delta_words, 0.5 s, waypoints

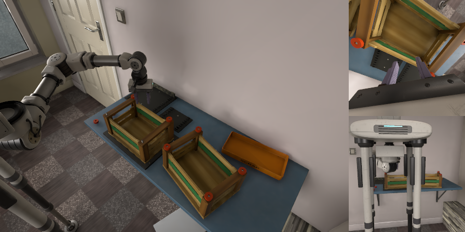R -154 666 780, 0 100 0, -100 0 1, 46. Base. Camera 873, 0 70 71, 100 -1 0

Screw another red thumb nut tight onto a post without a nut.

R left 111 down 8 away 63 ccw 48
